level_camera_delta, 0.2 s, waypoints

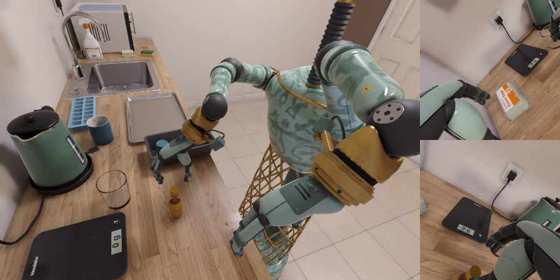R -69 399 329, 2 97 -25, -100 0 -8, 49, tips 13 8 105, 18 70 105, 3 71 105. L 98 286 143, 0 100 0, 94 0 33, 81, tips 13 10 103, 18 -89 104, 3 -89 105. Camera 563, 3 64 77, 100 -5 0

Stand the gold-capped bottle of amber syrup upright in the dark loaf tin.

R499505501500500500493t500505500i500495500m500495500 L500500501500500500500
